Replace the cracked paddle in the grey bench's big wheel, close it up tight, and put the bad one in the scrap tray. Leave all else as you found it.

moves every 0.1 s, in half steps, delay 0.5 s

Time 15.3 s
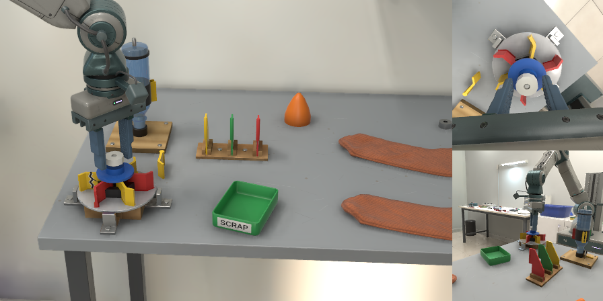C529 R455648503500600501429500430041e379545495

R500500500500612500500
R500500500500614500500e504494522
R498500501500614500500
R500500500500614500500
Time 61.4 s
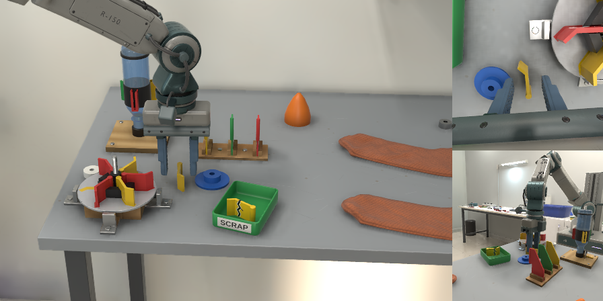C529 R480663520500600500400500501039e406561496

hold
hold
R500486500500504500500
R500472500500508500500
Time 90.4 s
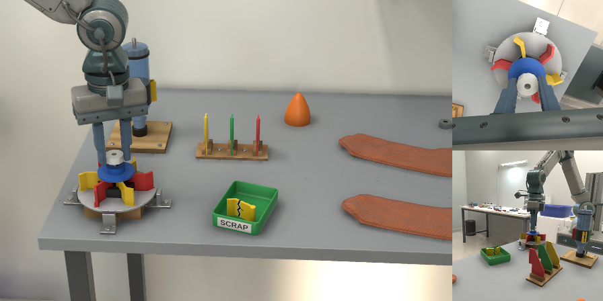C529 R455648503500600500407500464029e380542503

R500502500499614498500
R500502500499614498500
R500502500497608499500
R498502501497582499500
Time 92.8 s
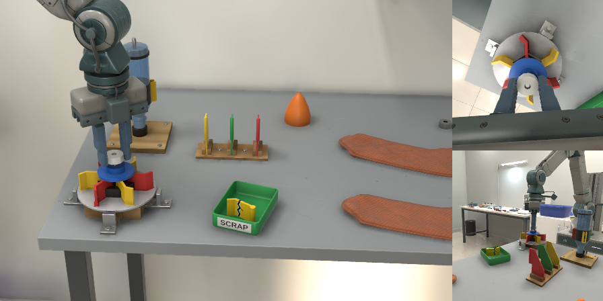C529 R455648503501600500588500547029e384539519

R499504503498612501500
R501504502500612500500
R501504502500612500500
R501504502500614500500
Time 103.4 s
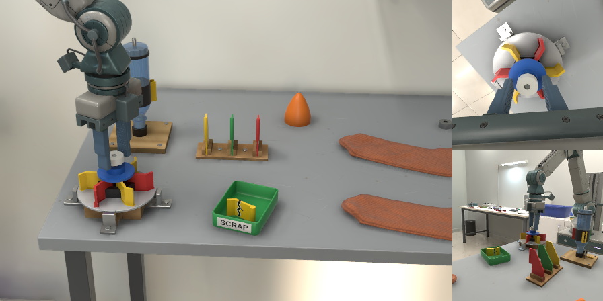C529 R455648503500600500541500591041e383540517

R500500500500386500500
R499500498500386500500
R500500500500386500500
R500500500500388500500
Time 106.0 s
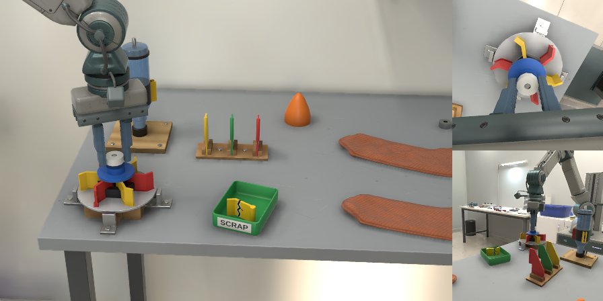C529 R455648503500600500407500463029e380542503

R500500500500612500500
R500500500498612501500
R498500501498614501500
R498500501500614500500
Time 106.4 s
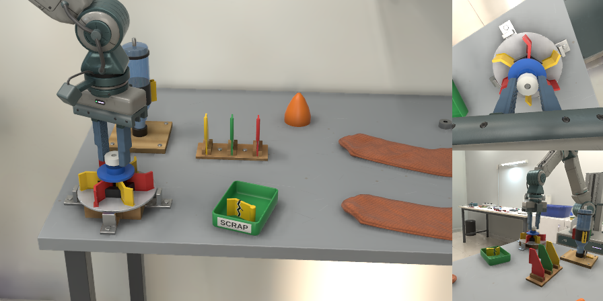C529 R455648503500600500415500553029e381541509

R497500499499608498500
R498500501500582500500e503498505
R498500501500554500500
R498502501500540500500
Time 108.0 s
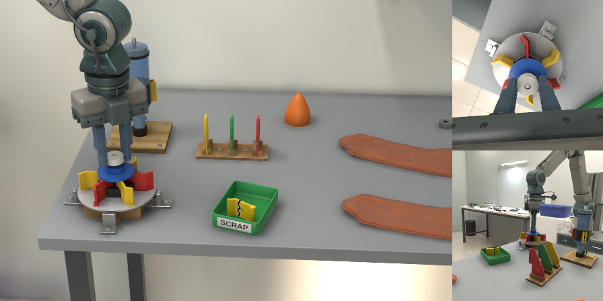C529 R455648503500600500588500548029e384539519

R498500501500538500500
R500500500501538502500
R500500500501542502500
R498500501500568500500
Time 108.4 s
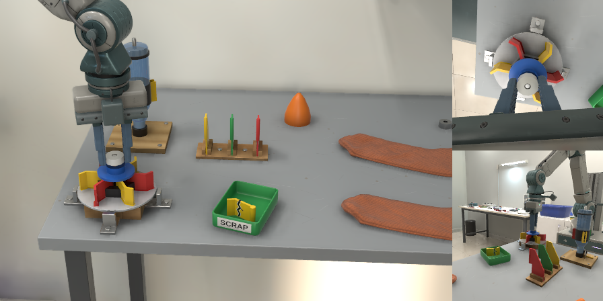C529 R455648503500600500597500525029e385539521

R498500501498596501500
R498500501498610501500
R500500500500612500500
R500502500500612500500
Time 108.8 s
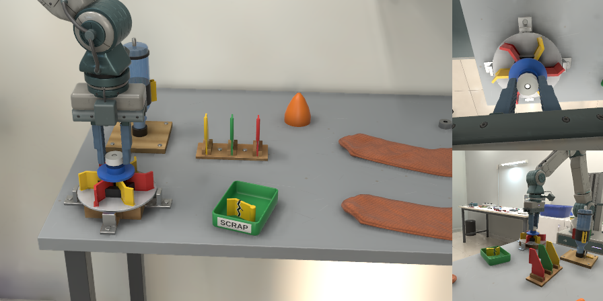C529 R455648503500600500600500498029e385539522

R500500500501606502512
R500500500501568502500
hold
hold
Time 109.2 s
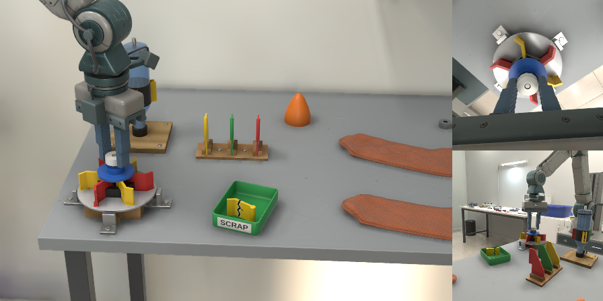C529 R455648503500600500572499431029e386539525

R500500500498500501500
hold
hold
hold
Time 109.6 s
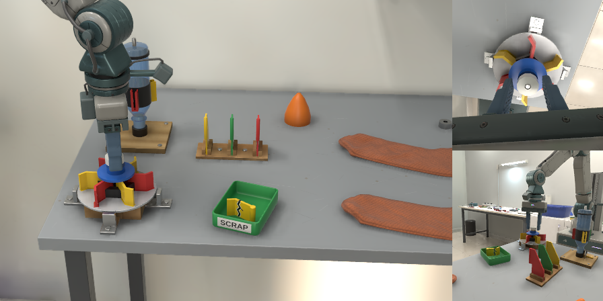C529 R455648503500600500520500402041e387540528

R500500500500452500500
R500500500500406500500e492498479
R500500500502388499500
R500500500502388499500
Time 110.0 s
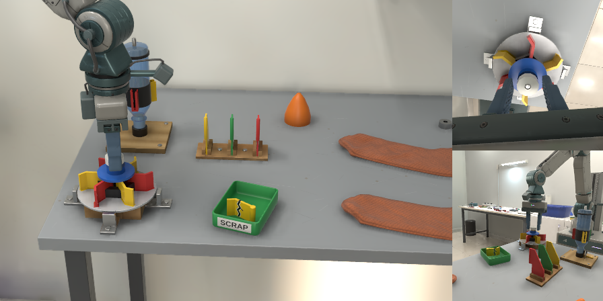C529 R455648503499600500520500402041e387540528

R500500500500388500500
R500500500500386500500
R500500500500386500500
R500500500501388502500
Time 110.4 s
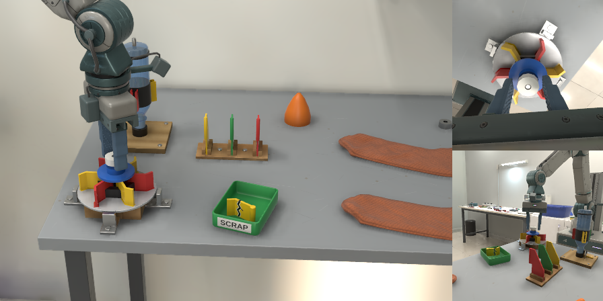C529 R455648503500600499551500414041e386540526

R500498500501388502500
R500500500500386500500
R498500501500386500500
R498500501500386500500
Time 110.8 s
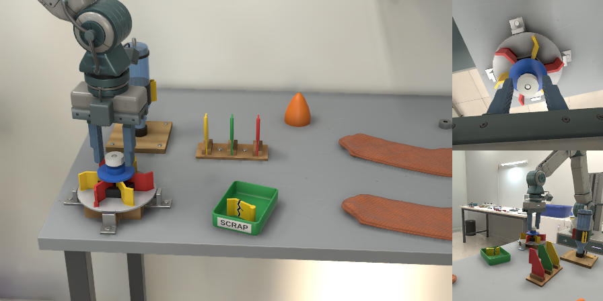C529 R455648503500600500599500490041e385539522

R500500500500386500500
R500500500500388500500e495504476
R500500500500388500500
R499500498501388502500
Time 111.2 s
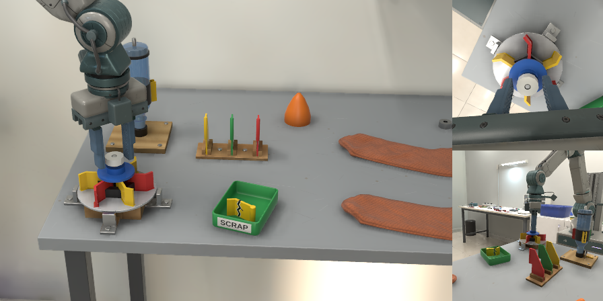C529 R455648503500600500574500567041e384540519

R500500500499386503500
R502500499498386501500
R500500500500386500500
R498500501500388500500
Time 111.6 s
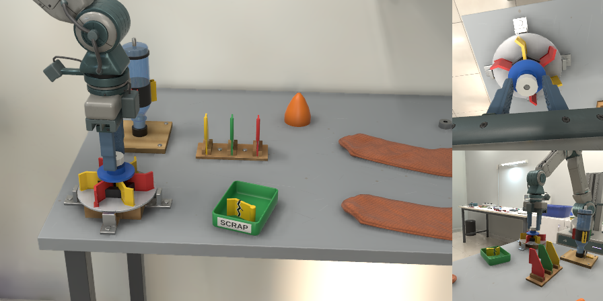C529 R455648503500600500501500600041e383540515

R500500500500388500500
R500500500501386502500e493506468
R500500500501386502500
R500500500500388500500
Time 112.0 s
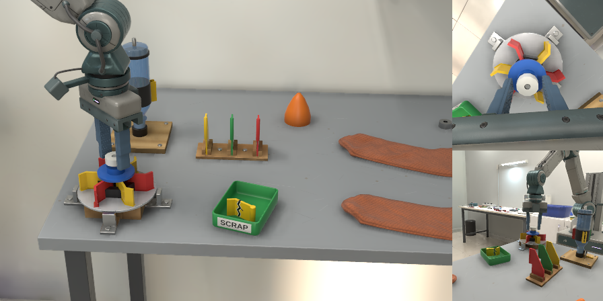C529 R455648503500600499434500575041e382541511

R500500500500388500500
R500500500500394500500
R502500499500432500500
hold
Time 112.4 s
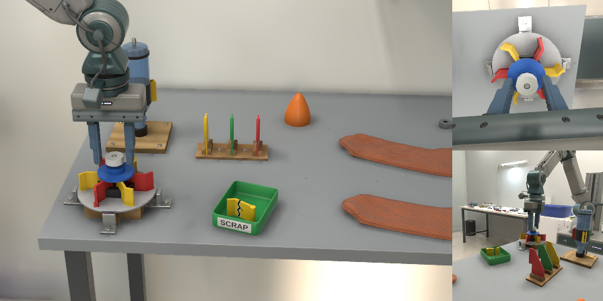C529 R455648503500600500400500491041e381541506

hold
R498500501500500500460
R498500501500500500460
R500500500500502500470
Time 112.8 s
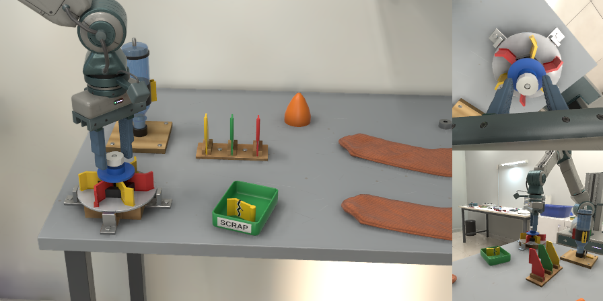C529 R455648503500600500435500424041e380543500

hold
R500500500500500500500
hold
hold
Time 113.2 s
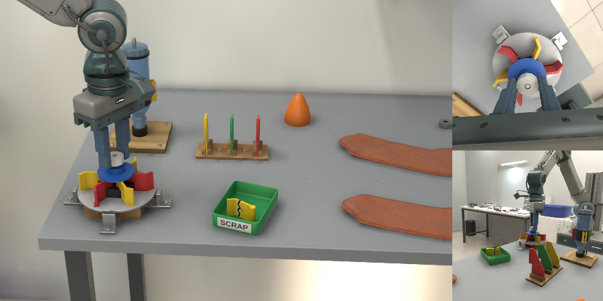C529 R455648503500600500439500421030e379544499

R500500500500546500500
R500500500500592500500
R500500500500612500500
R500500500500612500500
R500500500500612500500
R498500501499614498500
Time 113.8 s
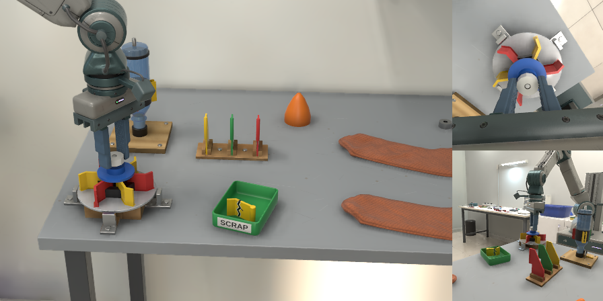C529 R455648503500600500439500421029e379544499

R498500501499614498500
R500500500499614498500
R500502500500612500500
R500502500500612500500e504498513
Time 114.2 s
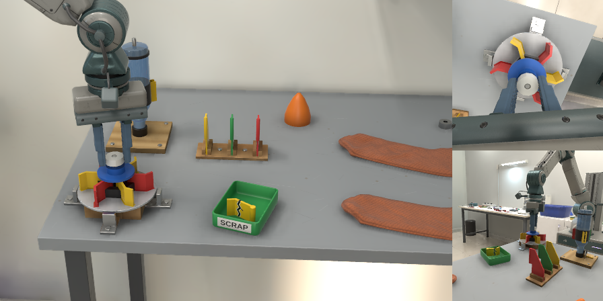C529 R455648503499600500401499483029e381542505

R500500500500612500500
R498500501499608498500
R498500501497582499500
R498502501498556501500
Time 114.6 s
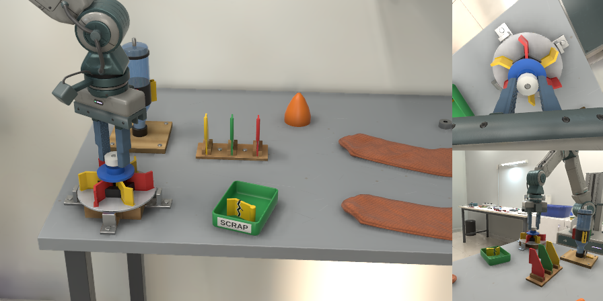C529 R455648503500600500422500562029e382540511

R500502500500540500500
R497502499500538500500
R498502501500538500500
R498502501500536500500
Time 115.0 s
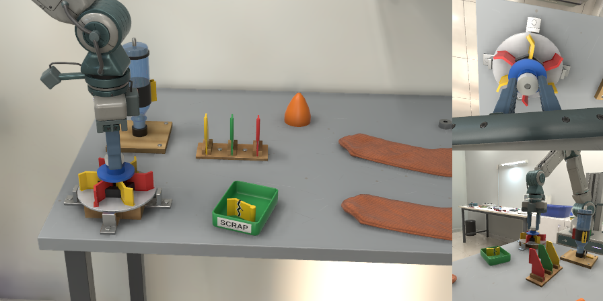C529 R455648503500600500491500600029e383540514

R498502501500536500500
R498502501500536500500
R498502501498536501500
R498502501498538501500
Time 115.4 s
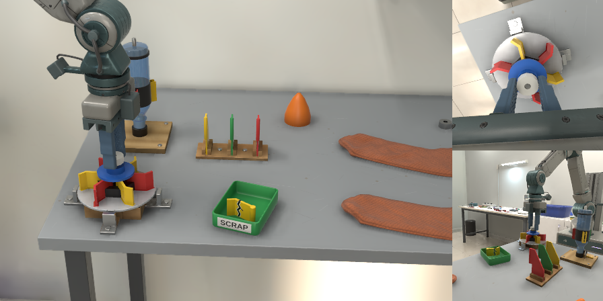C529 R455648503500600500527500596029e383540516

R498502501500538500500
R498502501500536500500
R498502501500536500500
R498502501498536501500
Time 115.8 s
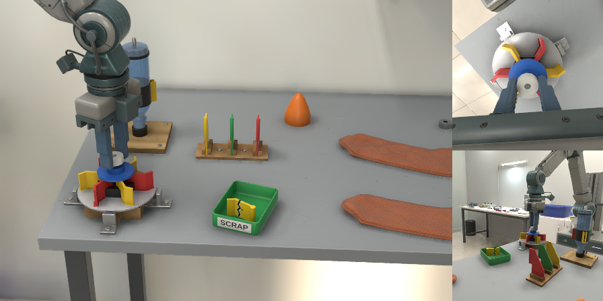C529 R455648503501600500552499585029e383540517

R498502501501538502500
R498502501501538502500
R498502501500536500500
R498500501498540501500
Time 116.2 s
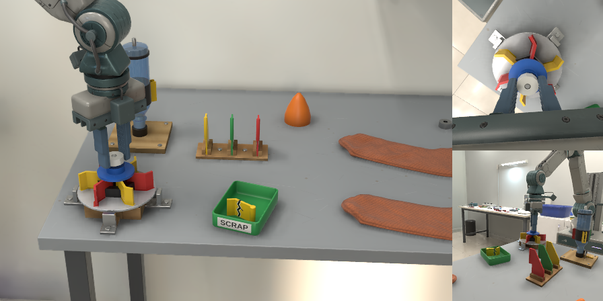C529 R455648503501600500574500568029e384539519

R498502501498568501500
R498502501500594500500
R498502501501592502500
R498502501501576502500
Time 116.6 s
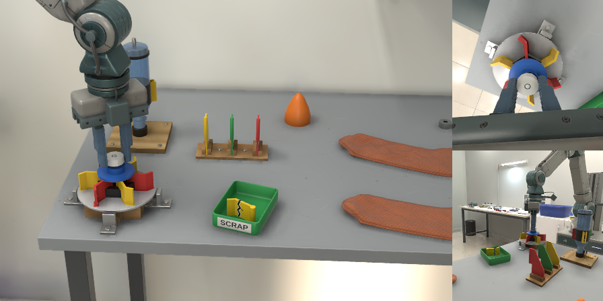C529 R455648503500600500588500548029e384540520

R498502501499568503500
R498502501499568503500
R500502500501568502500
R500502500501568502500e504502503
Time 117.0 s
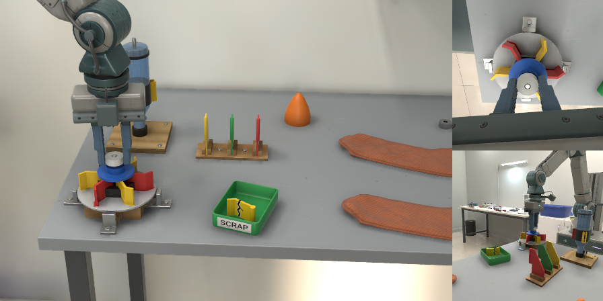C529 R455648503501600500600499498029e385539522

R500502500498568501500
R500502500498566501500
R500502500501566502500
R500502500501564502512
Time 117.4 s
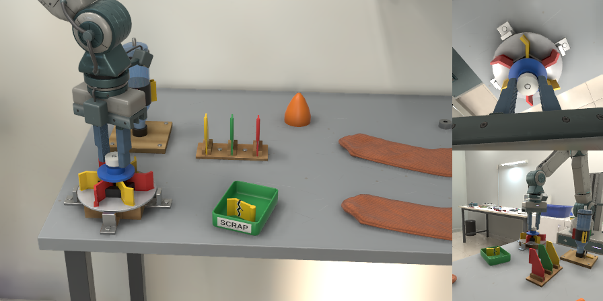C529 R455648503501600500588499452029e386539525

R500502500498540501500
hold
R500500500500502500500
hold
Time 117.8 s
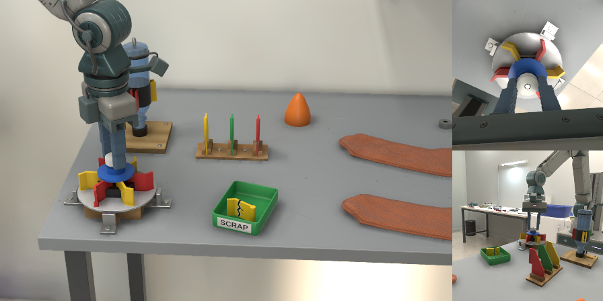C529 R455649503501600500548500413029e386540526

hold
R500498500501454502500
R500498500501406502500
R499500498500388500500
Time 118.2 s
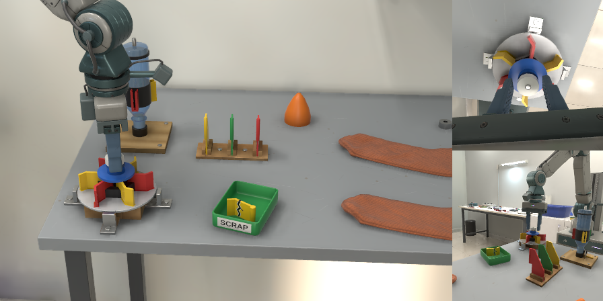C529 R455649503500600499520499402041e387540528

R500500500500388500500
R500500500500386500500
R500500500501386502500
R498500501501386502500
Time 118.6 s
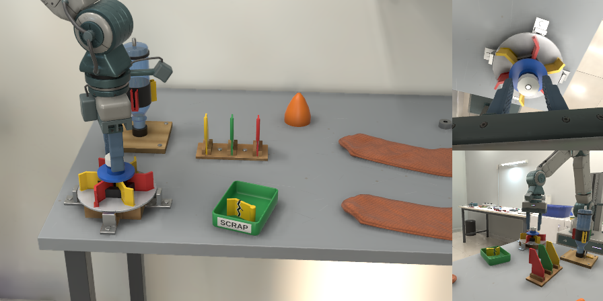C529 R455649503500600500532500405041e387540527

R500500500500388500500
R500498500500388500500
R500498500501386502500e493500477
R500500500501386502500
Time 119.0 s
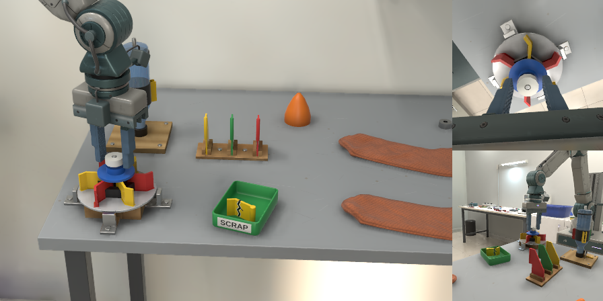C529 R455649503500600500595500469041e386540524

R499500498502388499500
R500500500502388499500
R500500500500386500500
R500500500498386501500
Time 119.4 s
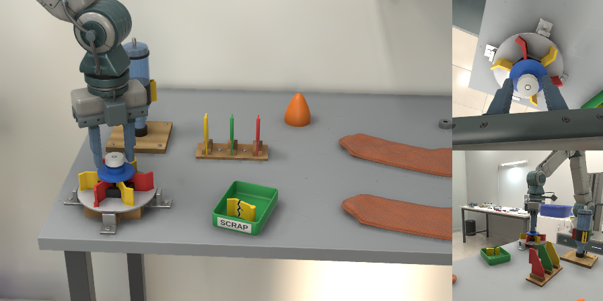C529 R455649503500600500592500540041e385540521

R500500500500388500500
R500500500501388502500
R500500500500386500500
R500498500500386500500e494504474
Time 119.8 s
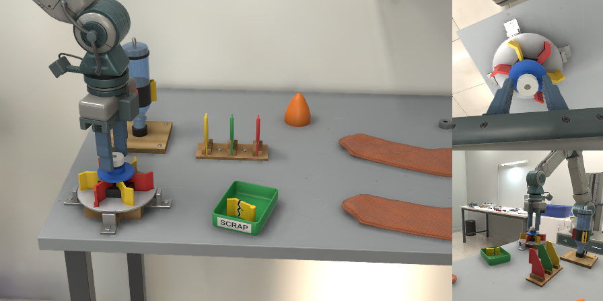C529 R455648503500600500532500595041e383540516

R498498501500394500500
R499500498500434500500
R500500500500476500500
hold
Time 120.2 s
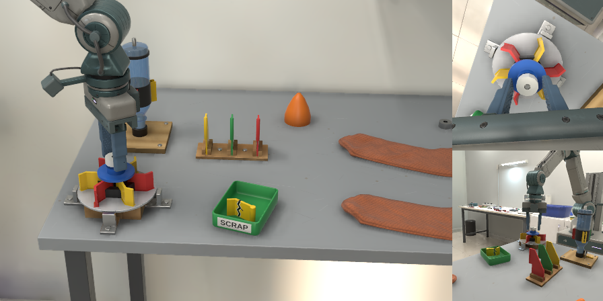C529 R455649503500600500442500582041e383540512

R500500500500500500460
R500500500500500500460
R500500500500500500470
hold
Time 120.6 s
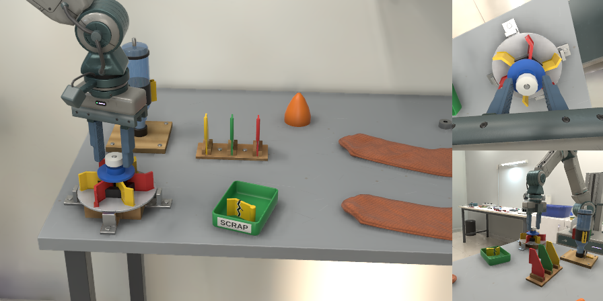C529 R455648503500600500406500535041e381541508

hold
hold
R500500500500532500500
R500500500500562500500
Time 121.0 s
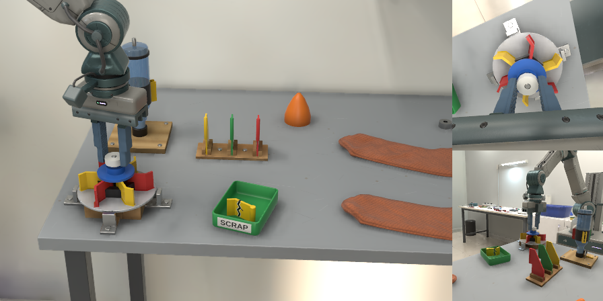C529 R455648503500600500406500533029e381541508

R498500501500574500500
R498500501500576500500
R500500500500576500500
R500500500500574500500
R500500500500574500500
R500500500500576500500
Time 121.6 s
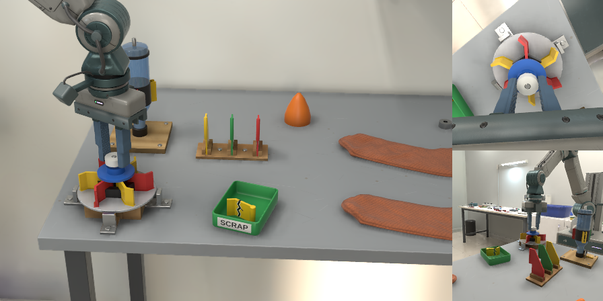C529 R455648503500600500415500553029e382541509

R500500500498576501500
R500500500497574499500
R500500500499574498500
R500500500500572500500
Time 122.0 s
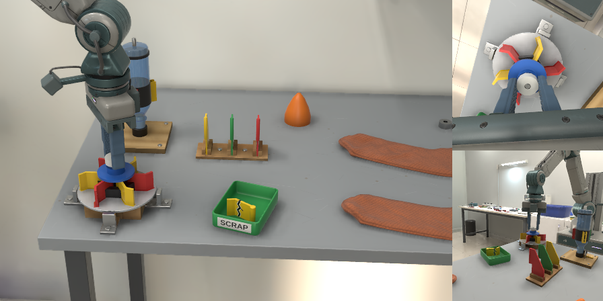C529 R455648503500600500462499593029e383540513

R500500500500556500500
R500500500500536500500
R497500499500526500500
R500500500500524500500
